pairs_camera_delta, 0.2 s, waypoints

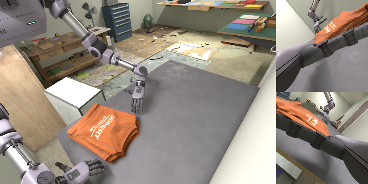R -226 378 624, 24 63 74, 61 -69 39, 89, tips 122 1 32, 26 104 125, 5 106 125, -16 106 121, -40 105 101. L -11 96 932, 3 89 46, 30 -45 84, 90, tips 122 0 32, 26 -104 125, 5 -106 125, -16 -106 122, -40 -105 101. Base. Camera 696, -10 -76 -64

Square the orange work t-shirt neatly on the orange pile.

R: position x=+4 y=-4 z=+4 rotation rx=+0.0 ry=-0.4 rz=-0.3 grip=+1 thumb thumb_x=+0 thumb_y=+0 thumb_z=+0 index index_x=+0 index_y=+1 index_z=+0 middle middle_x=+0 middle_y=-1 middle_z=+0 ring ring_x=+0 ring_y=+0 ring_z=+0 little little_x=+0 little_y=+1 little_z=+0 | L: position x=-3 y=+4 z=-4 rotation rx=+0.0 ry=+0.4 rz=+0.4 grip=-1 thumb thumb_x=+0 thumb_y=+0 thumb_z=+0 index index_x=+0 index_y=-1 index_z=+0 middle middle_x=+0 middle_y=+0 middle_z=+0 ring ring_x=+0 ring_y=+0 ring_z=+0 little little_x=-1 little_y=-1 little_z=+0 | base forward=+0 left=+0 turn_left=+0.0
